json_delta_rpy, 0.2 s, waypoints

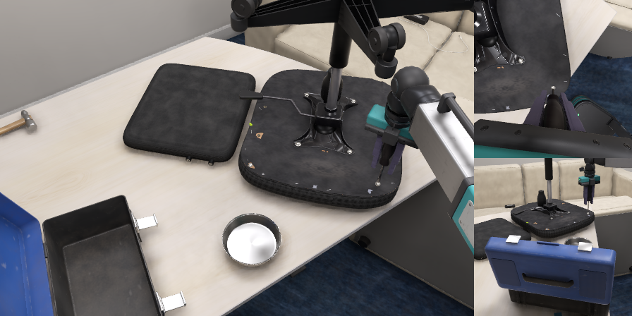R 683 -280 150, 0 0 -100, -90 -43 0, 32. Camera 239 413 1070, 56 -33 -76, -54 -84 -3

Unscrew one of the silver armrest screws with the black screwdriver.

{"arm": {"position": {"x": -0.9, "y": 0.3, "z": -0.5}, "rotation": {"roll": 0.0, "pitch": 0.0, "yaw": -41.8}, "grip": 0.00}}
